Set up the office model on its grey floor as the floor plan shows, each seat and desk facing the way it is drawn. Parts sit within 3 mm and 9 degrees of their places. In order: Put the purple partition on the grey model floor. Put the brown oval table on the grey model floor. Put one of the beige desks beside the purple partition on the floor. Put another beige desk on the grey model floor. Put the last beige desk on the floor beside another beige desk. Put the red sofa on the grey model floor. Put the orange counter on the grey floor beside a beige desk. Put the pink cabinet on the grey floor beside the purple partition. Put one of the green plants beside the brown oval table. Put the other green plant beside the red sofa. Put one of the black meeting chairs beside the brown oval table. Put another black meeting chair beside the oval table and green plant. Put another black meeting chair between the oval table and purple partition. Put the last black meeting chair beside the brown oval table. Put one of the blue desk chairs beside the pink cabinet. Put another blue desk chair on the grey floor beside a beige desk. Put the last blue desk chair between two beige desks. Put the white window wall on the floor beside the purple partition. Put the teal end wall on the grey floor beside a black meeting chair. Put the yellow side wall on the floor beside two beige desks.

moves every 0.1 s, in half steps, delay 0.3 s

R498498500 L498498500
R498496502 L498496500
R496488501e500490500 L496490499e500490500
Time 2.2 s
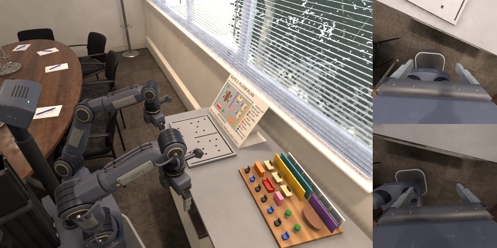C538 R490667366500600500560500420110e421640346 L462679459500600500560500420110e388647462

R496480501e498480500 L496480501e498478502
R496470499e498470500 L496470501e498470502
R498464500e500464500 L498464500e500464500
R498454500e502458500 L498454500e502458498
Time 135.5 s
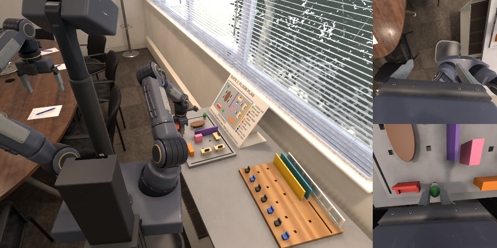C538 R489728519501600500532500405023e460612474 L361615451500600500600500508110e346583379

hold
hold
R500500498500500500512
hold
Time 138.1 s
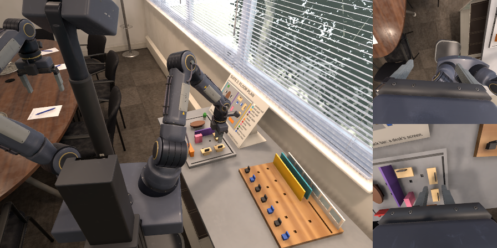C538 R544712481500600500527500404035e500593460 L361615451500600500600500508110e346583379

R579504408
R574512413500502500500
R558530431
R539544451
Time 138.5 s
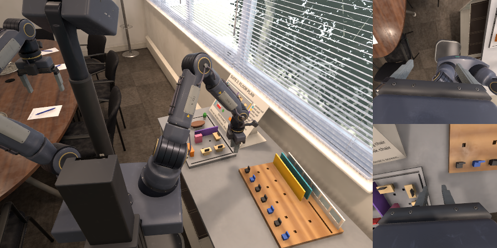C538 R562712461500600500524500403035e514594455 L361615451500600500600500508110e346583379

R522544473
R507532491
R500516500
R498504500
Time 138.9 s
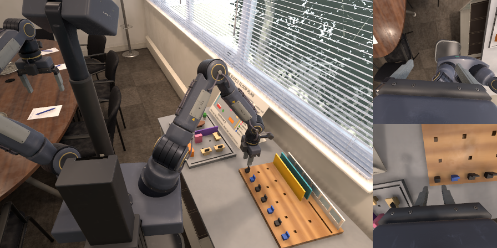C538 R574720448500600500524500403035e526600453 L361615451500600500600500509110e346583379

hold
hold
hold
hold
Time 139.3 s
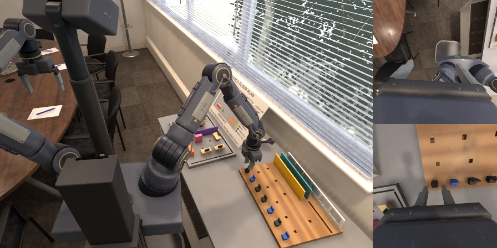C538 R574723448500600500524500403035e528602454 L361615451500600500600500508110e346583379

R498498500
R496498499
hold
hold
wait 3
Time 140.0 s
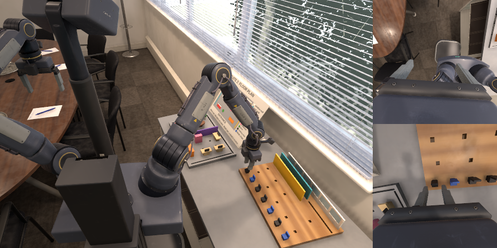C538 R574723448500600500524500403035e527602454 L361615451500600500600500508110e346583379

hold
R498512498
R498526498
R500536498
R500540498
R498532498e515524512
R498520500
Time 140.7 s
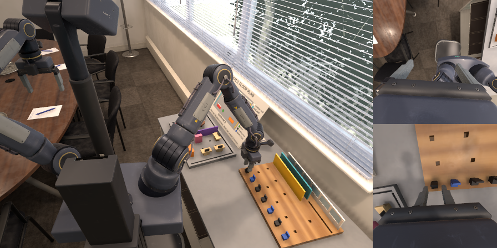C538 R574728448500600500524500403035e530605455 L361615451500600500600500508110e346583379

R500510500
hold
R498498498
hold
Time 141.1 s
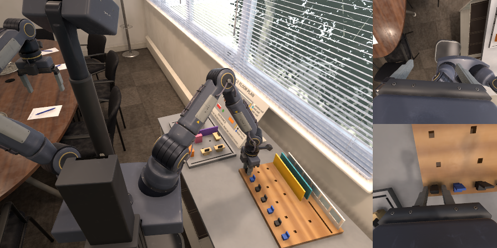C538 R574733448500600500524500403035e532609456 L361615451500600500600500508110e346582379

R498498498500500500466
hold
hold
hold
hold
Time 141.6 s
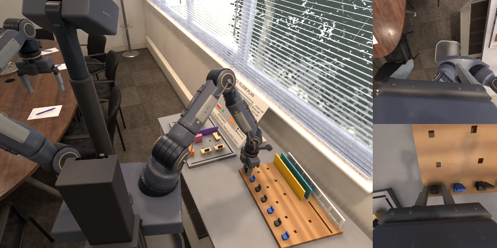C538 R574733448500600500524500403035e532609456 L361615451500600500600500508110e346582379

hold
hold
R500496498
R500494498
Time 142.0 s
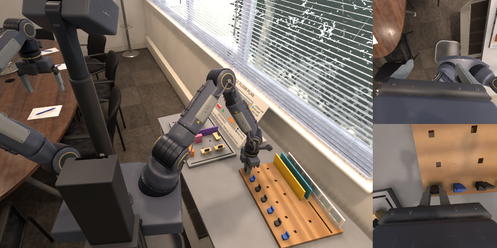C538 R574733448500600500524500403020e532609456 L361615451500600500600500508110e346582379

R500482498
R498464500
R493440507
R483424520
R465428550500496500500
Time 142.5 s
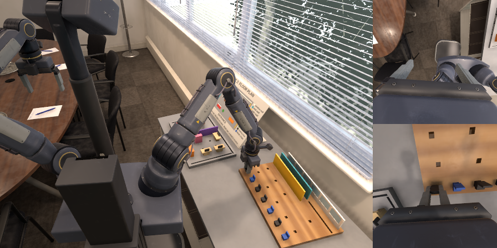C538 R574729448500600500524500403020e530606456 L361615451500600500600500508110e346582379

R447442576500488500500
R435462592500470500500
R432482596500456500500e441488520
R432494598500448500500
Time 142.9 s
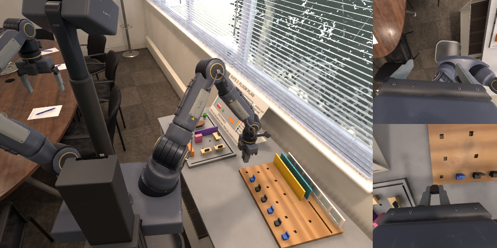C538 R567715458500600500528500404020e517595455 L361615451500600500600500509110e346582379

R434498598500444500500
R432498600500442500500
R432498598500442500500
R432498598502442500500
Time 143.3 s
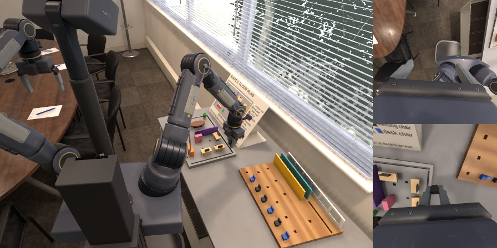C538 R552712480500600500561499421020e506594459 L361615451500600500600500508110e346583379

R432500596502444502500
R432500598500444502500e468524530
R434498598500442500500e465528532
R432498600502442500500e469530532
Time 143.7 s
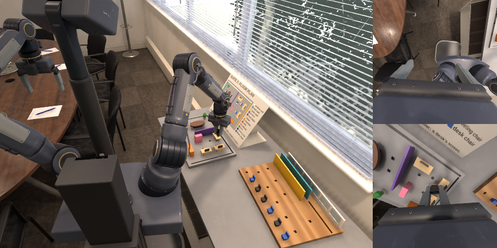C538 R537712502500600500589500455020e498597465 L361615451500600500600500508110e346583379

R432498596502444500500
R432502596502444500500
R432506598500444500500
R436516596500456500500
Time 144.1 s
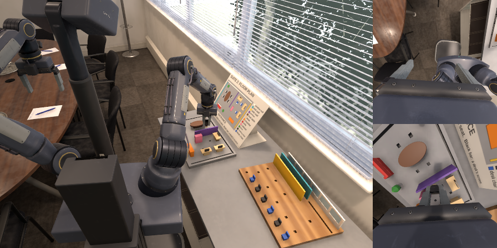C538 R524712521500600500600500491020e493602470 L361615451500600500600500508110e346583379

R439528591502470500500
R452546568502486500500
R468556544502496502500
R485552522
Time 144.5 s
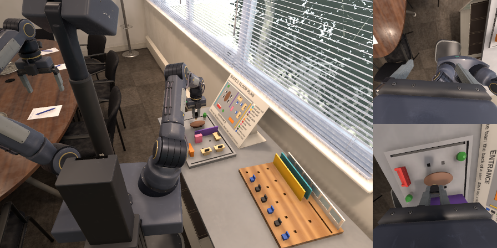C538 R508716545501600499595500530020e487617481 L361615451500600500600500508110e346583379

R497534506502500500500
R502516498
R503504496
hold
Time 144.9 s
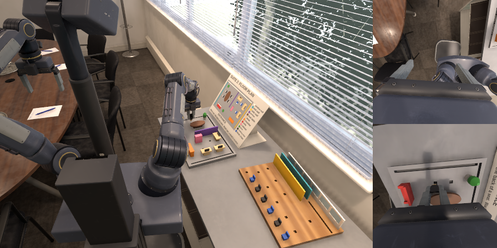C538 R503726551500600500595500532020e486627486 L361615451500600500600500508110e346583379

hold
hold
hold
hold
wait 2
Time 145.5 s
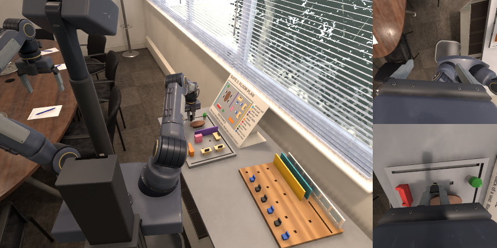C538 R504728551500600500595500532020e487628486 L361615451500600500600500508110e346583379

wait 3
R503504496
R503508496
R503510496
R500508498
R500508498
R500510498
R500514498
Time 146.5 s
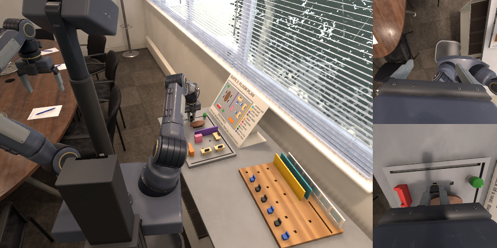C538 R504729551500600500595500532020e487629486 L361615451500600500600500508110e346583379

R500518498
hold
hold
hold
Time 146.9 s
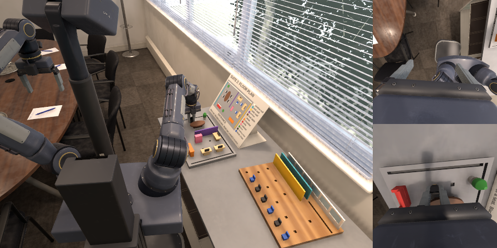C538 R504732551500600500595500532020e487631487 L361615451500600500600500508110e346583379

R500500498500500500514
hold
hold
hold
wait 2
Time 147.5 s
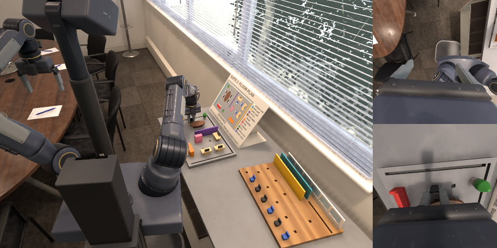C538 R504733551500600500595500532020e487632487 L361615451500600500600500508110e346583379

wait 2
R502480498
R502458498e493476493
R506434489e492454485
R514422474
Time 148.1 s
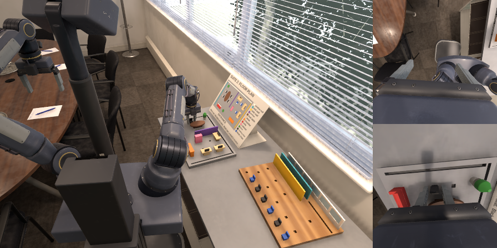C538 R504733551500600500595500532034e487631487 L361615451500600500600500508110e346583379

R534442440500506500500
R553472406500512500500
R563494392500524500500
R563498390500536500500
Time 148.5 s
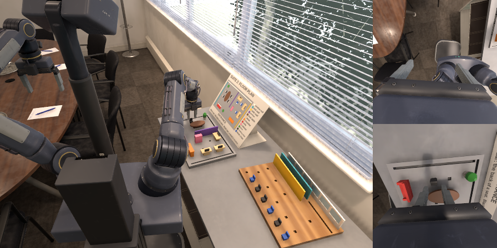C538 R506719547500600500595500532034e487617481 L361615451500600500600500508110e346583379

R566498388498544500500e523454463
R563498390498548500500e523462465
R563500390500550500500e527466465
R563500390500550500500
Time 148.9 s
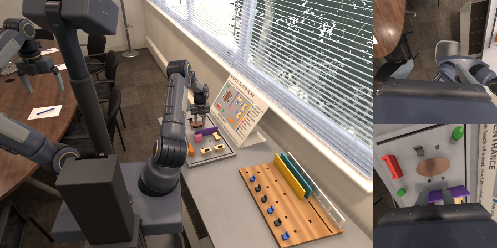C538 R520718524500600501599500511034e493604472 L361615451500600500600500508110e346583379

R564498388498550500500
R561498391498548500500
R563500390500548500500
R563500390500548500500
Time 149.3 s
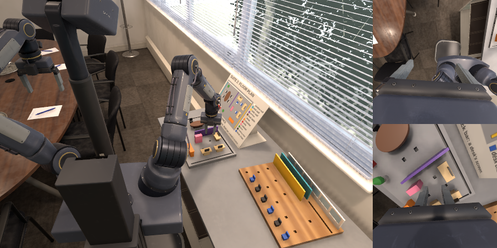C538 R534718499500600501596500473034e501597464 L361615451500600500600500508110e346583379

R563498392500548500500
R563498392500548500500e542496471
R563498390498548500500e542500473
R563500390498550500500e546504470
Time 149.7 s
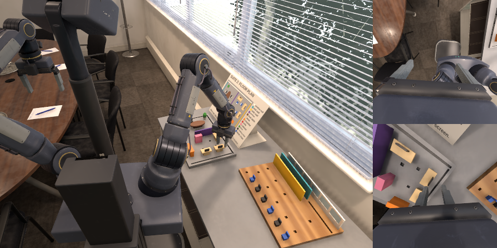C538 R548718476500600500580500440034e511593456 L361615451500600500600500508110e346583379

R564500388500550500500e549506468
R561498389500546500500
R563498390500542500500
R563500392500536500500
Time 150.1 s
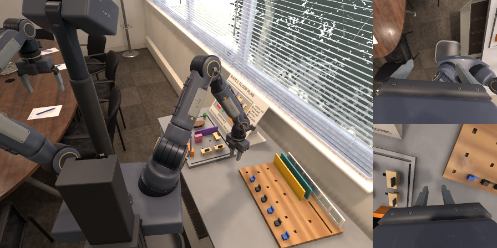C538 R560718455500600500556500417034e518593451 L361615451500600500600500509110e346583379

R556504403500522500500
R545512419
R527520451498502500500
R509524481
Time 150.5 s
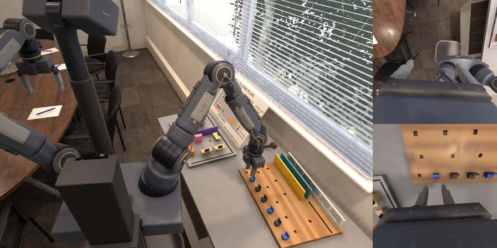C538 R576718428500600500525500403034e533598442 L361615451500600500600500508110e346583379

R501516496500500498500
hold
hold
hold
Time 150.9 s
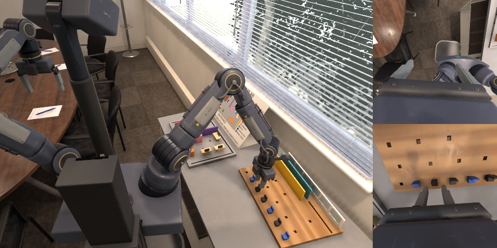C538 R581723419500600500523500403034e538602440 L361615451500600500600500509110e346583379

hold
hold
R498500502
hold
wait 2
